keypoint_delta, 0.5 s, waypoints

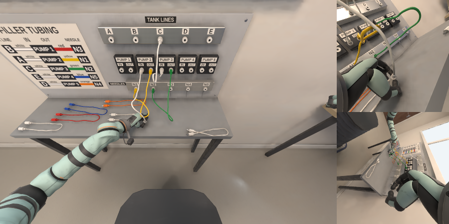R 443 220 204, 12 88 45, -97 -1 26, 0, tips 15 30 91, 16 48 92, 5 36 62. L -122 498 353, 37 86 34, -40 48 -78, 3, tips 15 -27 90, 16 -49 91, 6 -37 58. Base. Head 0 43. Camera 1372, 0 76 65, 100 0 0

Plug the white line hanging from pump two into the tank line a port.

R500500500504500499496500501t500500500i500500500m500500500 L500500500502498504498502497t502488494i502513493m500500496 B500500500
